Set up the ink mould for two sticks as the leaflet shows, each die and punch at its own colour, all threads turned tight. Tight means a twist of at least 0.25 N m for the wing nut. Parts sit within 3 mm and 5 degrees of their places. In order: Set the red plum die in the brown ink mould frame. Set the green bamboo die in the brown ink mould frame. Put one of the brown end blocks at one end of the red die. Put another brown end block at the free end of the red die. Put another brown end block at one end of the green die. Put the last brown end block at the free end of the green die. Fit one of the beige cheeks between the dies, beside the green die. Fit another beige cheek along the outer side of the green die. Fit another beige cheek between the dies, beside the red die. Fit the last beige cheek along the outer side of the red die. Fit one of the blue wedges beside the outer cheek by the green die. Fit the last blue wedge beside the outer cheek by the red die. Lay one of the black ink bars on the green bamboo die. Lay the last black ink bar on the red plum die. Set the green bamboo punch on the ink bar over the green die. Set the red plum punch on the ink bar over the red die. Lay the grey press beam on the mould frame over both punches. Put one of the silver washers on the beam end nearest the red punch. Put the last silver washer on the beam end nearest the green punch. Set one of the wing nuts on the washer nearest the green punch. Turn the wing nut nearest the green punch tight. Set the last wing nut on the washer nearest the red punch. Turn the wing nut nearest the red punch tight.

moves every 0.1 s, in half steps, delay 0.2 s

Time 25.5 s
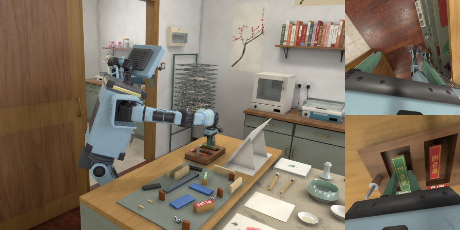C515 R575671686500600500442500419029e526606628 L461588788500600499528499404110e387548805

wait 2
R500502500
R500508502500502500500
R500516502
R500522500
R500524500
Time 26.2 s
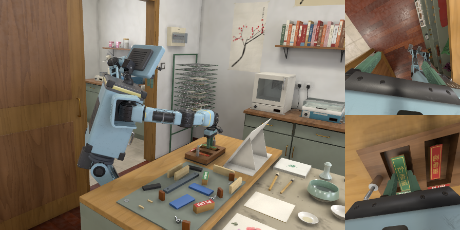C515 R575673687500600500441500419029e526607629 L461588788500600499528499404110e387548805

R500524500
R500520500500500500510
R500514500500500500507
hold
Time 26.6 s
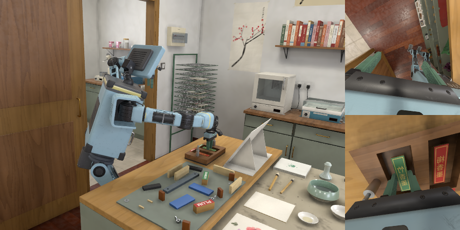C515 R575678687500600500441500419031e525610630 L461588788500600499528499404110e387548805

R500498500
R500488500
R500468500
R500448498
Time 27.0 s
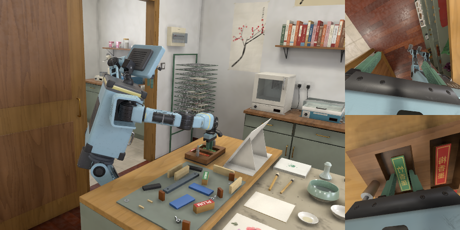C515 R575678687500600500441500419036e525610630 L461588788500600499528499404110e387548805

R500424496e507456486
R502406494500498500500
R501414474500494500500
R497434446500488500505
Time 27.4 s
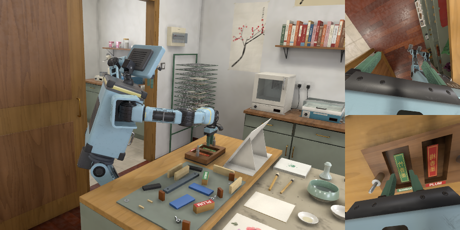C515 R575662686501600500442501419036e526601626 L461588788500600499528499404110e387548805

R497462414500482500500
R496484392500478502503e492488398
R495498380500474502500e484492393
R495500378500474500503e478496397
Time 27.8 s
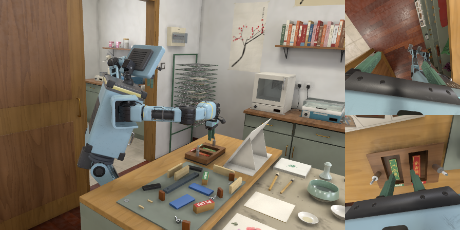C515 R574653669501600500452501412043e526597609 L461588788500600499528499404110e387548805

R495500378500474500500
R495502378498474502500
R495502378498474502500
R495506380500474500500
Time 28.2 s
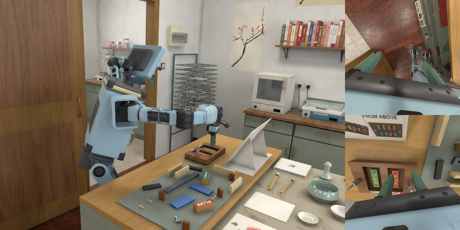C515 R573653639500600500473500404046e520597586 L461588788500600499528499404110e387548805

R495512378500474500500e456500424
R495514380500476500500e456498434
R496516382498476500500
R495520380498474500500
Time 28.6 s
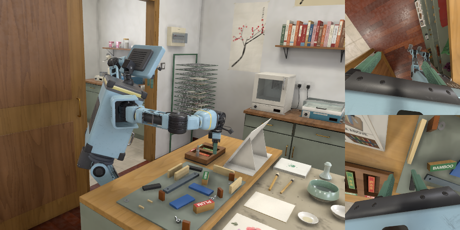C515 R572655615500600501490501401046e510597570 L461588788500600499528499404110e387548805

R495524378500474502500
R497520380500474500500
R496520382500474500500
R496520382500474500500
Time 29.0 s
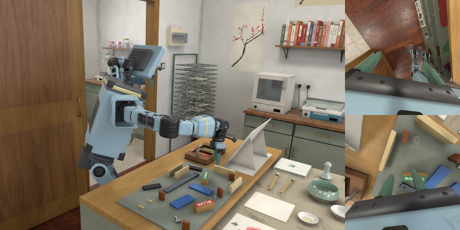C515 R570660589500600500510500400046e500599559 L461588788500600499528499404110e387548805

R495520380498474500500e473498477
R496520382498474500500
R496520390500476500500
R497522406500480500500
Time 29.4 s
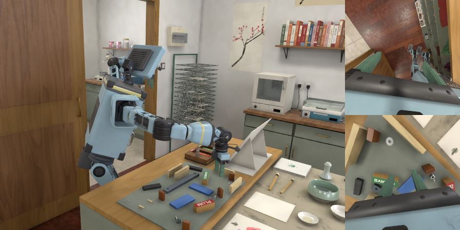C515 R569664563500600500529500404046e494600554 L461588788500600499528499404110e387548805

R498518432498486500500
R500512462498492498500
R499506486500496498500
R500502496500498500500
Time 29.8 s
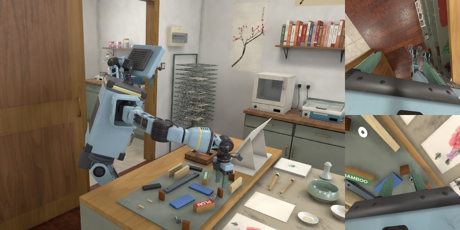C515 R569668547500600500539500408046e493601553 L461588788500600499528499404110e387548805

hold
hold
R500504502
R498510502
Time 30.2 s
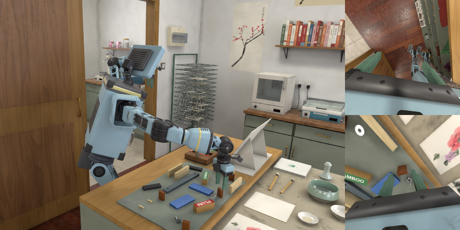C515 R569668547500600500540500408046e493601553 L461588788500600499528499404110e387548805

R498524500500502500500
R500532500
R500530500
R500524500
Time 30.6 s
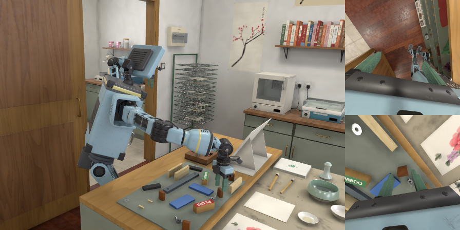C515 R568673547500600500539500408046e493603554 L461588788500600499528499404110e387548805

hold
R500504500
R500500500500500500478
hold
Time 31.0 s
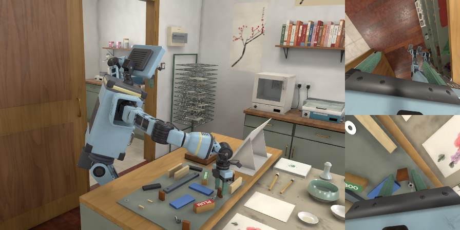C515 R568676547500600500539500408046e494604554 L461588788500600499528499404110e387548805

hold
hold
hold
hold
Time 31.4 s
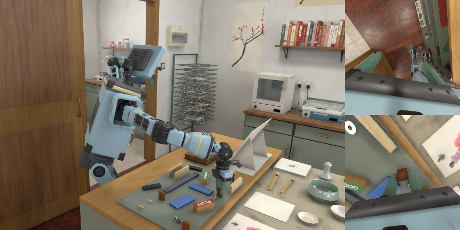C515 R568676547500600500539500408029e494604554 L461588788500600499528499404110e387548805

R500498500500500500492
R500488500
R500474500
R500456500
R500444500
R500452500
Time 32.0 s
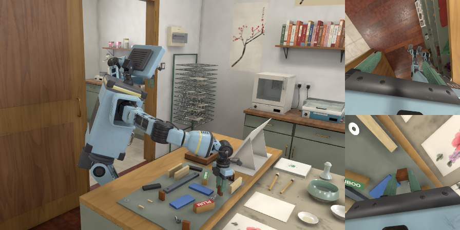C515 R568670547500600500539500408029e493602553 L461588788500600499528499404110e387548805

R500468500500500500504
R500484500
hold
hold
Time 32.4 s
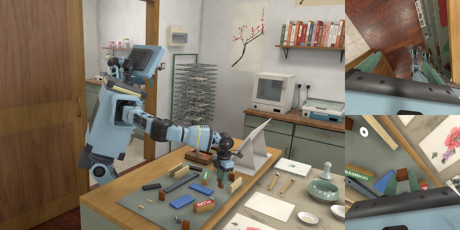C515 R568663547500600500539500408029e492600552 L461588788500600499528499404110e387548805

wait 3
R501494516500504500500
R502488536500508500500
R504480566500516500500e504488502
R503476594500526500500e508486506
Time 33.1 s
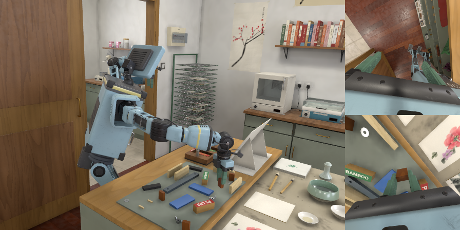C515 R568662549500600500537500407029e492600552 L461588788500600499528499404110e387548805

R502476612500530500500e517490511
R503476620500532500500
R503478622500532500500
R505476624502532500500
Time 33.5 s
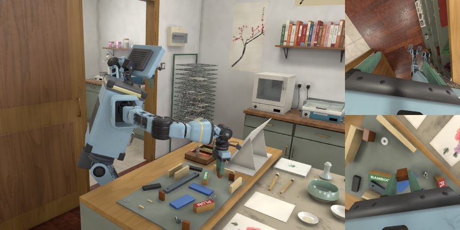C515 R569657570500600500519500402029e495598555 L461588788500600499528499404110e387548805

R503478622502532502500
R503478620502532500500
R503476622500534500500e545486550
R505476622500534500500e547484558
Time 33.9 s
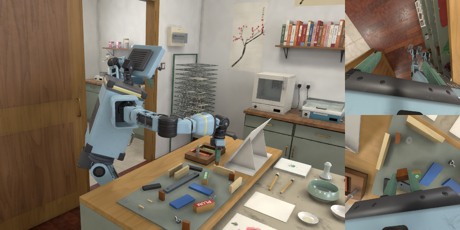C515 R570652597500600500495500400029e504597562 L461588788500600499528499404110e387548805

R505480622500532500500e548488563
R503488622502532500500e548494567
R503490622502532500500e544494572
R503494622500534500500e543496582
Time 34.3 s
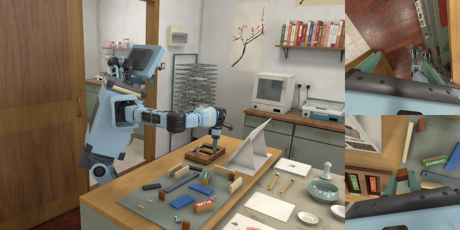C515 R571647624500600500470500404029e514594576 L461589788500600499528499404110e387548805

R504500616500532500500e537498584
R504510606500528500500e528502579
R502524576500520498500
R501536546500512498500
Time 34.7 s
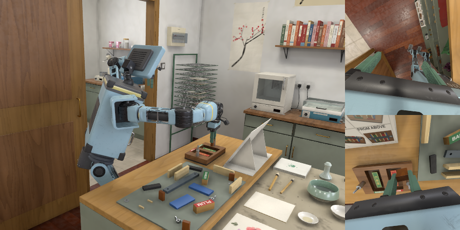C515 R572647650500600500448500414029e523594595 L461588788500600499528499404110e387548805

R499548520502506500500
R500554504
R500556498
R500550500
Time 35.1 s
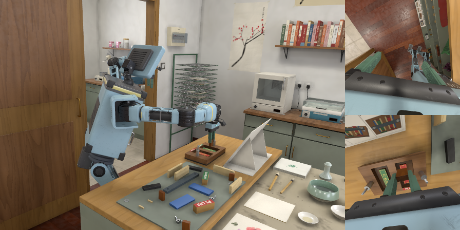C515 R572655659500600500441500419029e524599600 L461588788500600499528499404110e387548805

R500538500
R500522500
R500510500
hold
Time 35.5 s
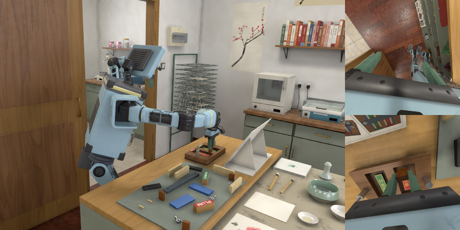C515 R572665659500600500441500419029e524603600 L461588788500600499528499404110e387548805

hold
hold
R500502500
R500506500
R500510500
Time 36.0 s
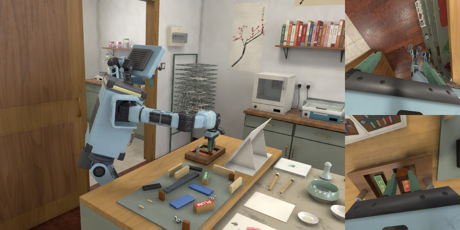C515 R572666659500600500441500419029e524603600 L461588788500600499528499404110e387548805

R500510500
R500508500
R500506500
R502506500
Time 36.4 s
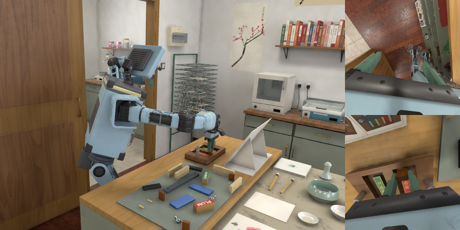C515 R572668659500600500441500419029e524604600 L461588788500600499528499404110e387548805

R502506498
R502504498e500494500
R502504498
R500506500
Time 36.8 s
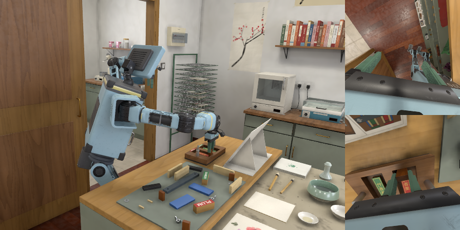C515 R573669659500600500441500419029e524604600 L461588788500600499528499404110e387548805

R500510500
R500510500
R500510500
R500510500
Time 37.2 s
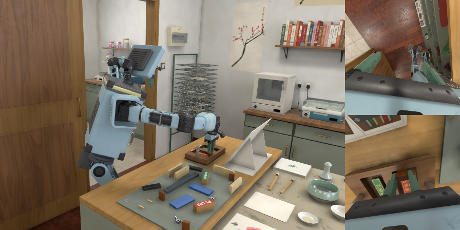C515 R573671659500600500441500419029e524605601 L461588788500600499528499404110e387548805

R500510500
R500510500
R500508500
R500506500
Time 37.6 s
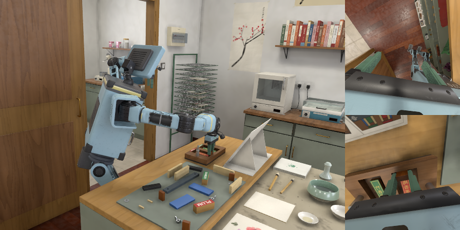C515 R573673659500600500441500419029e524606601 L461588788500600499528499404110e387548805

hold
hold
R500500500500500500510
R500500500500500500507
hold
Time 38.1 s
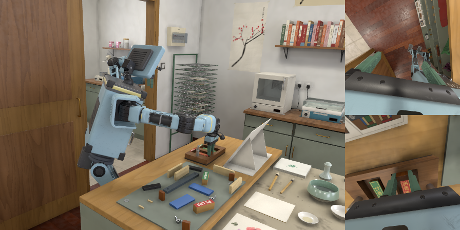C515 R573674659500600500441500419035e524606601 L461588788500600499528499404110e387548805

hold
hold
hold
R500496500
R500484500
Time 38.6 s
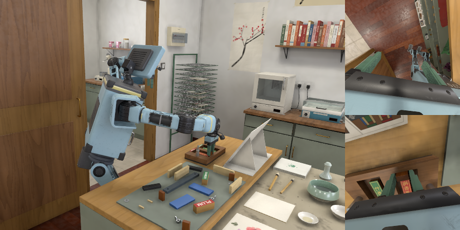C515 R573674659500600500441500419036e524606601 L461588788500600499528499404110e387548805

R500470500
R500452500
R500436500
R500428500
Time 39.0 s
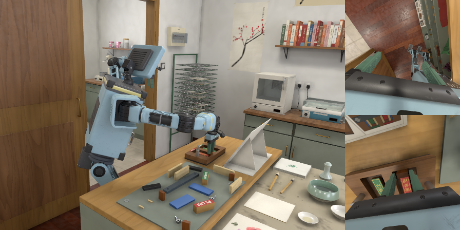C515 R573668659500600500441500419036e524604600 L461588788500600499528499404110e387548805

R500432500e502464498
R500450500
R500468500
R500484500
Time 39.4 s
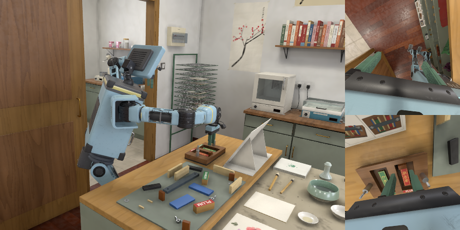C515 R572654659500600500441501419036e524597599 L461589788500600499528499404110e387548805

hold
hold
B499499500
B492495502
B481488506
